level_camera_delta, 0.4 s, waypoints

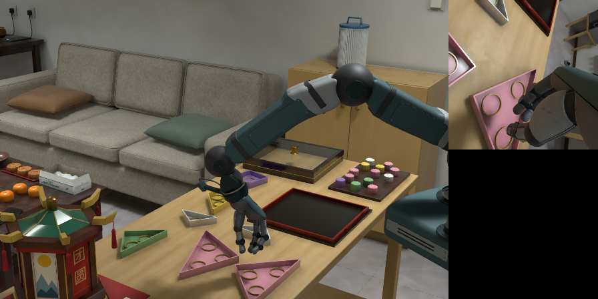R 67 742 1376, -7 92 -38, 83 27 49, 13, tips 15 33 125, 21 61 125, 4 61 125. Base. Camera 834, 0 33 94, 100 -1 0

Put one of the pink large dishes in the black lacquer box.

R500500499500500500499t500500500i500500500m500499500 B592500501
